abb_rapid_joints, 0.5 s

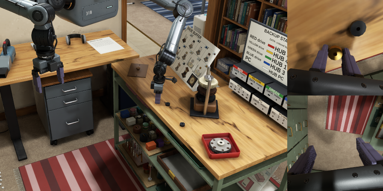R joints 16 110 -20 130 -75 12 125, 300 -463 394, 0 0 -100, 0 100 0, 94. L joints 65 37 -124 97 -42 -25 0, 324 215 15, 0 0 -100, 58 -82 1, 34. Torso joints 673. Base. Camera 1340 -1090 1099, -55 64 -54, 74 67 3
T_ROB_R: MoveAbsJ [15.9,109.6,-20.2,129.6,-75.2,12.3,125.0], vmax, fine, tool0;
T_ROB_R: g_MoveTo 94.0;
T_ROB_L: MoveAbsJ [64.6,36.5,-123.7,96.7,-42.1,-25.1,0.5], vmax, fine, tool0;
T_ROB_L: g_MoveTo 34.0;
Set_torso [672.7];
Set_base [0.0,0.0,0.0];

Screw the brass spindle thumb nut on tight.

T_ROB_R: MoveAbsJ [15.8,109.5,-20.1,129.6,-75.3,12.3,125.0], vmax, fine, tool0;
T_ROB_L: MoveAbsJ [66.6,38.3,-122.4,100.1,-45.3,-25.4,3.5], vmax, fine, tool0;
T_ROB_L: g_MoveTo 1.2;
Set_base [0.1,0.1,0.0];
